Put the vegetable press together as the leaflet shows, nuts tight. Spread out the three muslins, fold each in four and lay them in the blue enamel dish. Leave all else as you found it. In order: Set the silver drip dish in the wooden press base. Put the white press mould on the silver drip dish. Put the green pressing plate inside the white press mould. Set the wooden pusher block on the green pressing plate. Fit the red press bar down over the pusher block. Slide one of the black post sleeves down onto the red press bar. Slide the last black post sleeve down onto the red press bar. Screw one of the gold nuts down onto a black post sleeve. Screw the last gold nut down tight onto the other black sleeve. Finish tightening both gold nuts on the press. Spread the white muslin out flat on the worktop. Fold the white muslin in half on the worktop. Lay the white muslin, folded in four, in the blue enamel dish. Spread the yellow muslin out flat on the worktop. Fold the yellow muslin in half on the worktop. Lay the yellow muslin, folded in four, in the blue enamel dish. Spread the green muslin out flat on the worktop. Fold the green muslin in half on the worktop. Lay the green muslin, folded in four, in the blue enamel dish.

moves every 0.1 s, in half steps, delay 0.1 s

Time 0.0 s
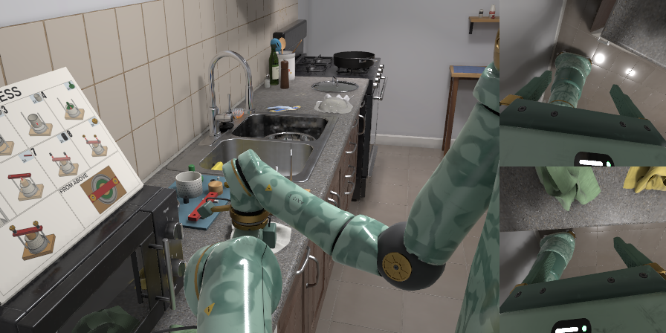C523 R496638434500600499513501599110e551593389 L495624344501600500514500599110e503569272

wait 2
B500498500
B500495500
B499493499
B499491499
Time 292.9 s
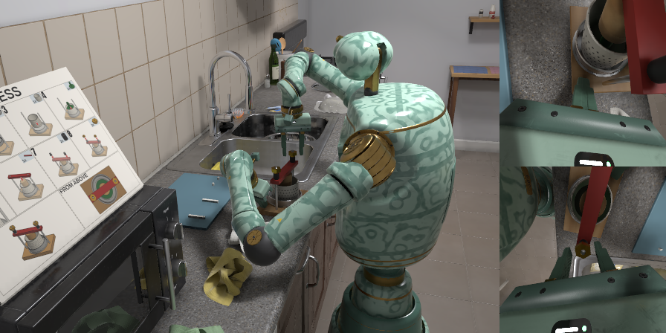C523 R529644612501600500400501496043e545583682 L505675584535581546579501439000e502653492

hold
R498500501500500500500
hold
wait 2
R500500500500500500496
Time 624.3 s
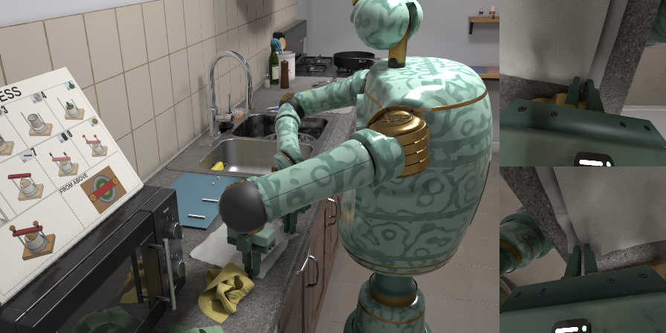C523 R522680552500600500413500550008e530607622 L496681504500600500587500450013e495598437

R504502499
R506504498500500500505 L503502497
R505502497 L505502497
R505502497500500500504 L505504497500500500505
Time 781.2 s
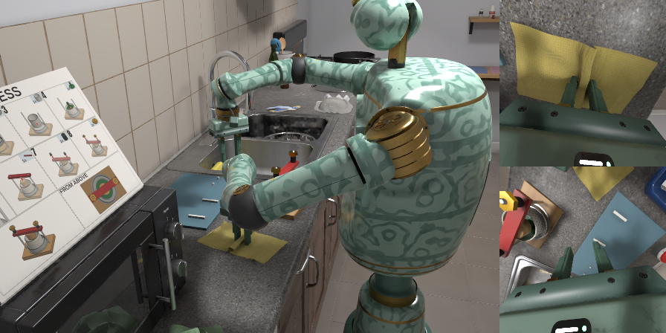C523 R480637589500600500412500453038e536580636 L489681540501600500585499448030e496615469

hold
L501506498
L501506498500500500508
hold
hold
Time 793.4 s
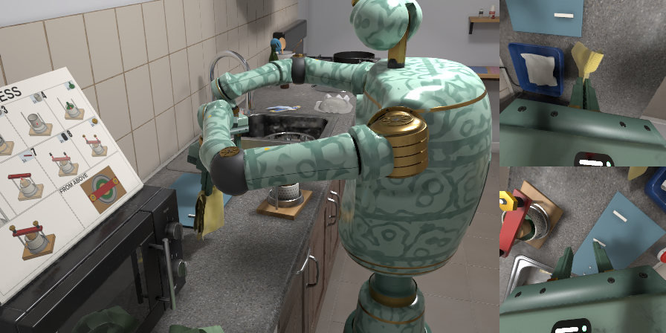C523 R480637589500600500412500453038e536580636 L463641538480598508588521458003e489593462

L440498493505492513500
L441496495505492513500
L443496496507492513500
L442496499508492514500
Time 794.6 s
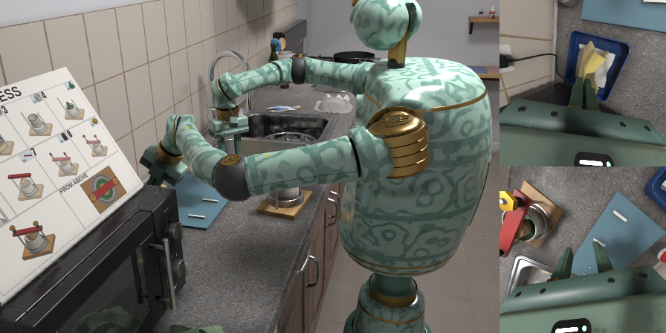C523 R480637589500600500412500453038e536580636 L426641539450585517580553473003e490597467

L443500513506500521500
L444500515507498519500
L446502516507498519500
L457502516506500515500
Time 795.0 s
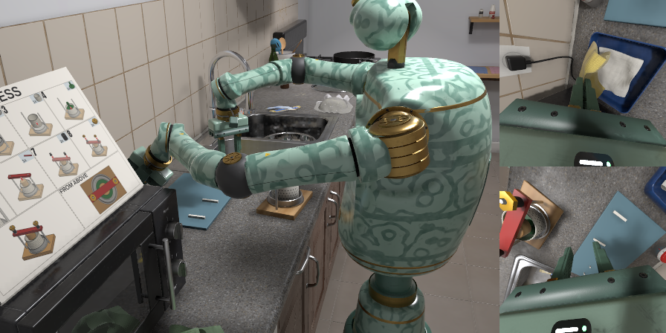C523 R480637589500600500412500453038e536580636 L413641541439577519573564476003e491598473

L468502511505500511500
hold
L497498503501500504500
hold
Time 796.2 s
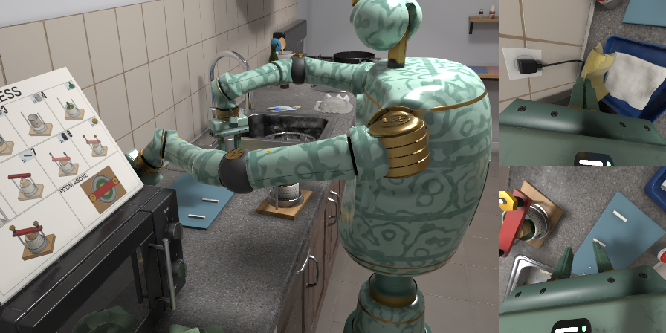C523 R480637589500600500412500453038e536580636 L406642543432570521567571478003e492599478

hold
hold
hold
hold
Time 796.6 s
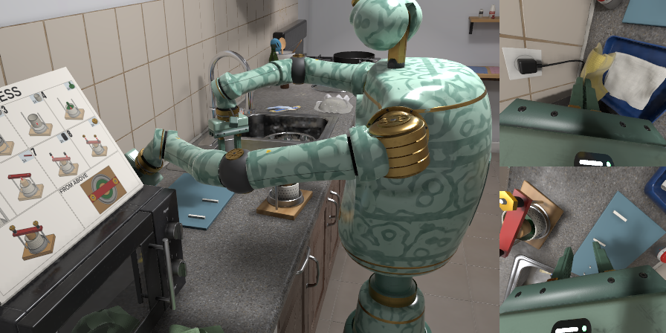C523 R480637589500600500412500453038e536580636 L406642543432570521567571478003e492599478

hold
hold
hold
hold
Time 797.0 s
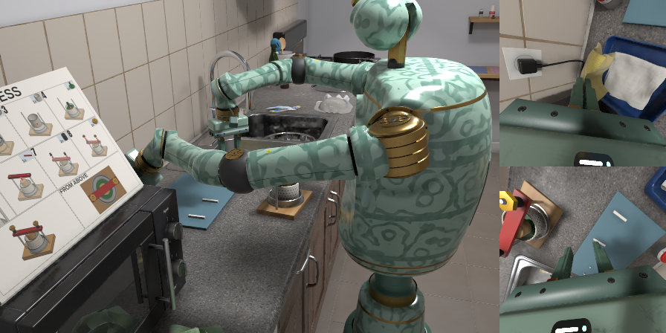C523 R480637589500600500412500453038e536580636 L406642543432570521567571478003e492599478

hold
hold
hold
hold
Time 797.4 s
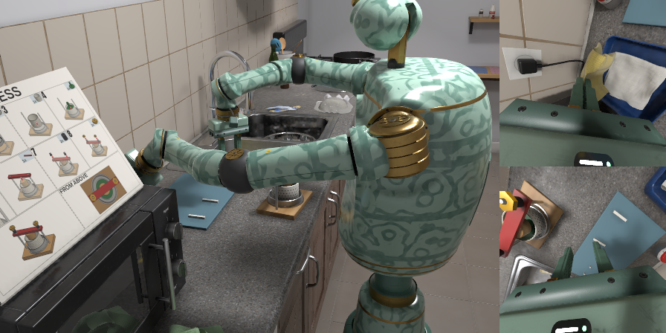C523 R480637589500600500412500453038e536580636 L406642543432570521567571478003e492599478

L494500502501500504500
L488500503502500508500
L481502505505500511500
L475504507506500515500
L475504509506500517500
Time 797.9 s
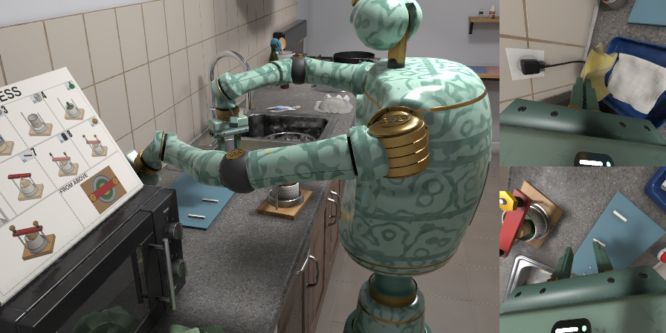C523 R480637589500600500412500453038e536580636 L403642544429567523564574480003e493599480

L477504508506500517500
L479504506505498517500
L481506505505500517500
L483508505506500517500
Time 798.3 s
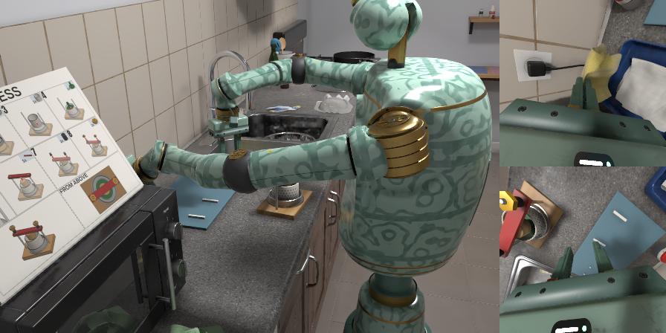C523 R480637589500600500412500453038e536580636 L398644546421556525553583483003e495602485

L485510506506500515500
L488508503504500514500
L495506503503500510500
L498504501
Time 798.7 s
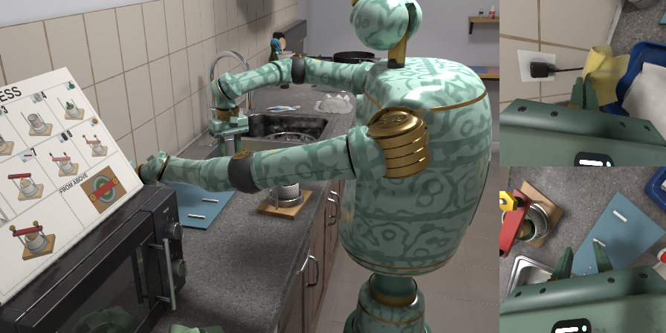C523 R480637589500600500412500453038e536580636 L395646547416547527545588486003e496604488

L500500500
hold
hold
hold
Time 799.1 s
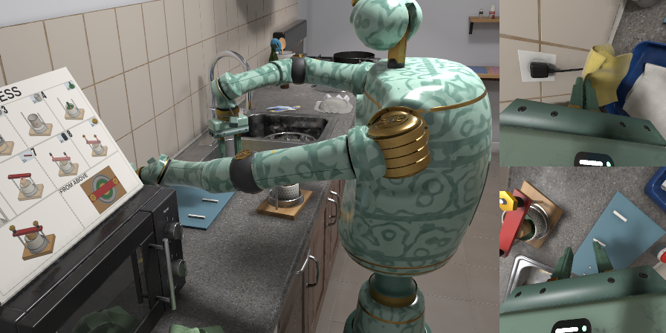C523 R480637589500600500412500453038e536580636 L394646547415546527544589487003e497604489

hold
L499498498
hold
hold
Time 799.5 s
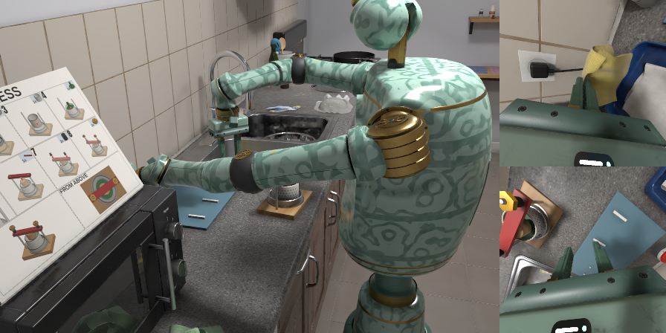C523 R480637589500600500412500453038e536580636 L394646546415546527544589487003e497604489

hold
hold
hold
hold
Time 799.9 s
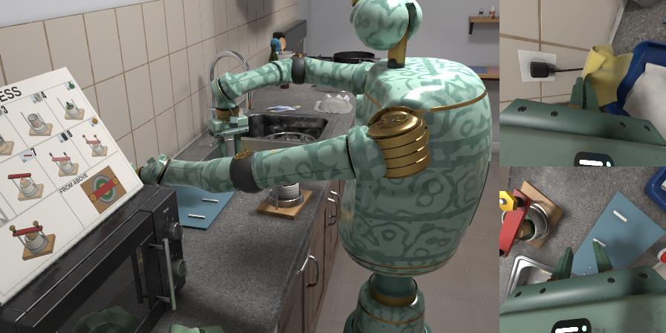C523 R480637589500600500412500453038e536580636 L394646546415546527544589487003e497604489

hold
hold
hold
hold
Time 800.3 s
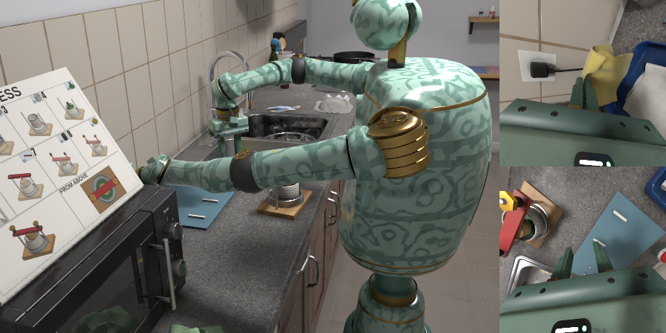C523 R480637589500600500412500453038e536580636 L394646546415546527544589487003e497604489

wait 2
L502502499
L502508499
L504514499
L508516498498502499500
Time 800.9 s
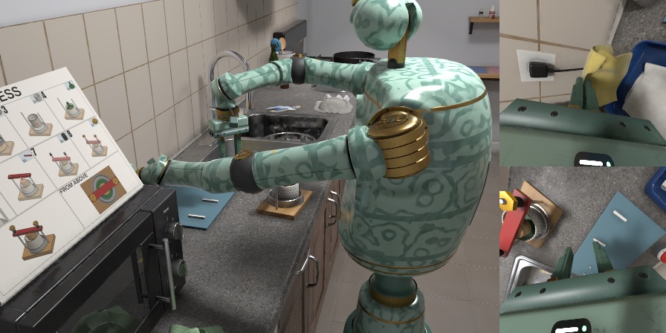C523 R480637589500600500412500453038e536580636 L394648547415546527544589487003e497605490

L511516495497502497500
L515514494498500494500
L519512495498500494500
L521510493498500494500
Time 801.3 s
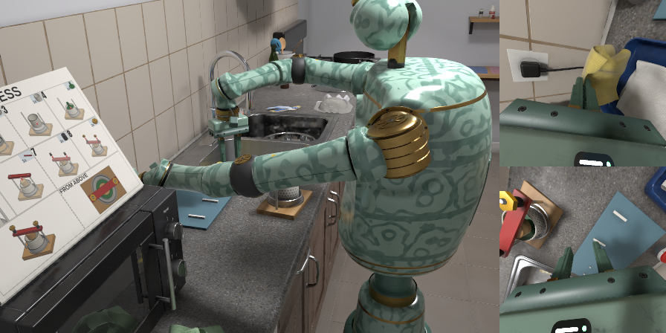C523 R480637589500600500412500453038e536580636 L396651546417548527546588485003e497606487

L521508493498500492500
L521506493497500490500
L521506493497500490500
L523506494497500490500
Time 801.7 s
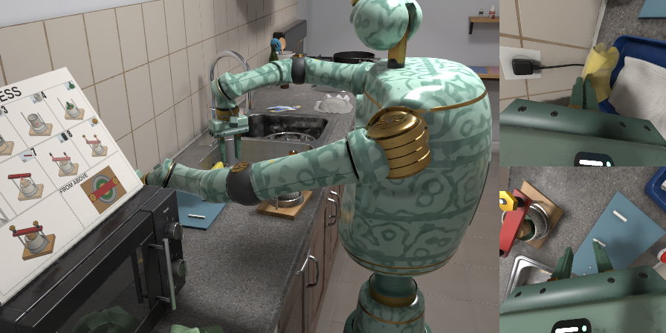C523 R480637589500600500412500453038e536580636 L401653544419553526551585484003e495608481

L523506494496500491500
L521504493496500491500
L517504494498500492500
L514502496498500494500e496494491
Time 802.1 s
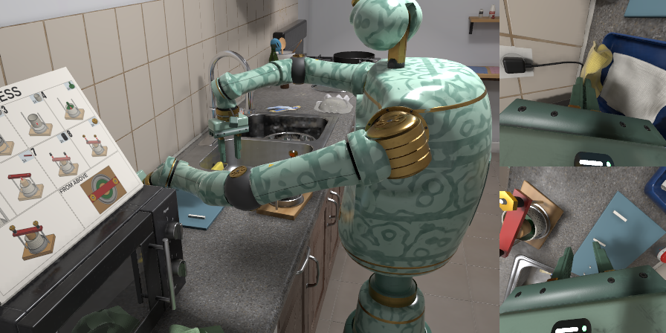C523 R480637589500600500412500453038e536580636 L405654543423559524556581482003e495608476

L508500498
hold
L502498499
hold
hold
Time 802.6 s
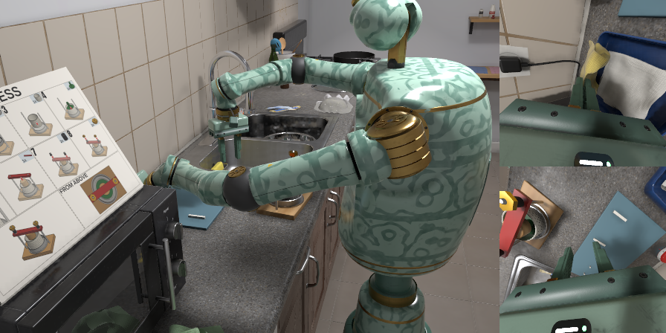C523 R480637589500600500412500453038e536580636 L407655543425561524558579481003e494607475

L506500498499500498500
L509504496498500494500
L514506492498500492500
L519508493497500490500
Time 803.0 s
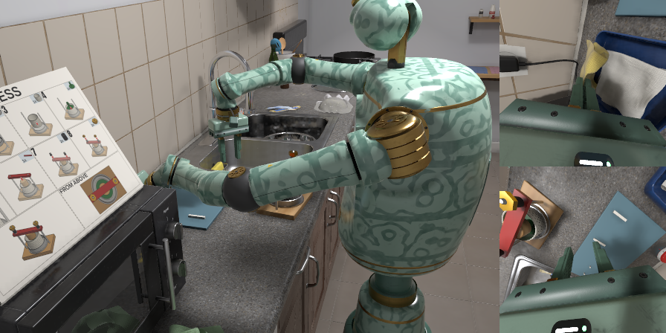C523 R480637589500600500412500453038e536580636 L408655542426564524560577480003e494607474

L521510493497500488500
L519512493497500488500
L519512493497500488500
L519514493496500486500
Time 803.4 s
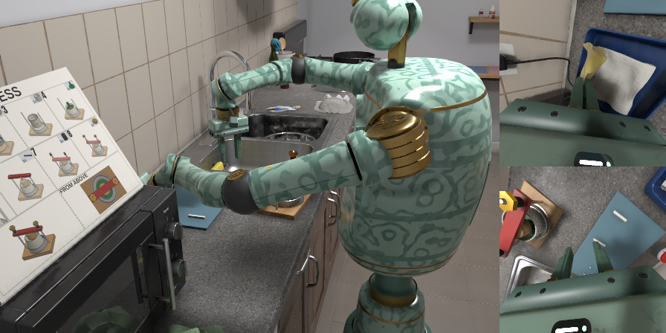C523 R480637589500600500412500453038e536580636 L413658540433570522567571479003e494608472

L519514493495500487500
L519514493495500489500
L515512494497500490500
L509508496498500492500
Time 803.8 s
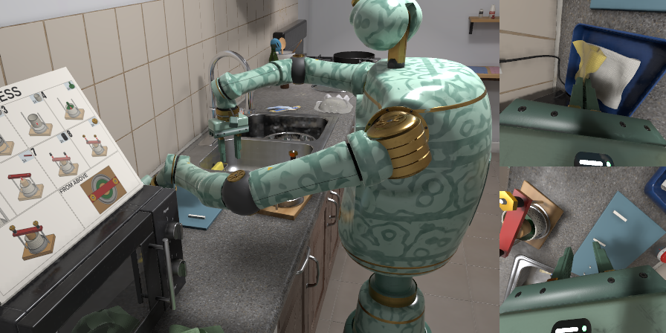C523 R480637589500600500412500453038e536580636 L416661539438576520572565477003e494608472

L505504497
hold
hold
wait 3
L504502499499498498500
